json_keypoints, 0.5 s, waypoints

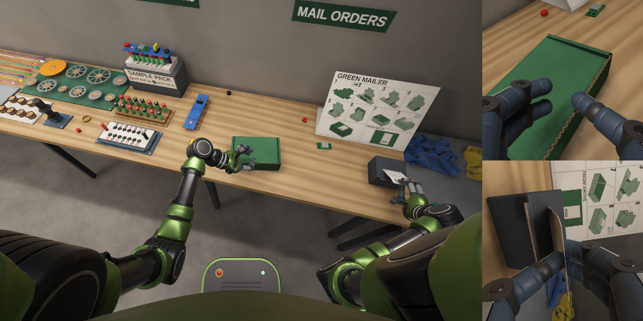R 421 -613 132, 90 -23 -38, 36 -9 93, 0, tips 0 -5 144, 12 7 146, -12 8 146. L 548 -40 128, 53 -65 -54, -84 -49 -24, 17, tips 0 17 145, 12 -18 146, -12 -17 147. Base. Head 0 60. Camera 98 -1 878, 50 0 -87, 0 -100 0
{"right": {"points": [313.6, -585.0, 176.9, 417.7, -611.8, 122.5, 425.0, -613.7, 141.1], "thumb": [0.0, -5.4, 143.9], "index": [11.5, 7.3, 146.1], "middle": [-11.5, 7.5, 146.2]}, "left": {"points": [483.4, 38.3, 192.0, 531.8, -49.3, 123.2, 563.2, -31.1, 132.3], "thumb": [0.0, 17.0, 145.4], "index": [11.5, -18.2, 146.2], "middle": [-11.5, -16.6, 146.8]}, "base": [0.0, 0.0, 0.000], "head": [0.001, 1.050]}

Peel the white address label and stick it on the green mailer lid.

{"right": {"points": [322.4, -527.8, 210.6, 432.0, -547.2, 164.7, 438.1, -547.4, 183.8], "thumb": [0.0, 1.7, 140.9], "index": [11.5, -0.2, 142.5], "middle": [-11.5, 1.0, 143.2]}, "left": {"points": [606.7, 11.8, 243.5, 640.6, -16.9, 131.5, 649.8, 0.8, 131.6], "thumb": [0.0, 7.6, 145.4], "index": [11.5, -10.8, 146.2], "middle": [-11.5, -5.8, 146.9]}}
